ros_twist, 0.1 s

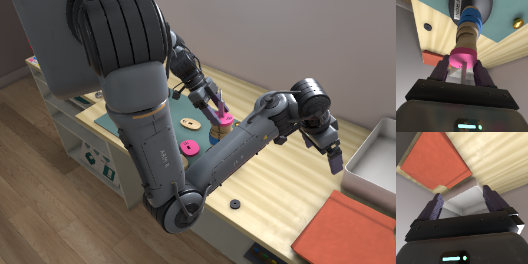R 469 -215 287, 34 0 -94, 0 100 0, 94. L 340 132 214, 40 -42 -82, 73 68 0, 57. Base. Camera -22 -716 948, 24 72 -65, 93 -37 -7

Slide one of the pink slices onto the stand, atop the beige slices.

right_twist: {linear: {x: 0.000, y: 0.000, z: 0.000}, angular: {x: 0.00, y: 0.00, z: 0.00}}
right_gripper: {position: 0.094}
left_twist: {linear: {x: 0.000, y: 0.000, z: 0.000}, angular: {x: -0.02, y: -0.03, z: 0.00}}
left_gripper: {position: 0.067}
cmd_vel: {linear: {x: 0.000, y: 0.000}, angular: {z: 0.00}}
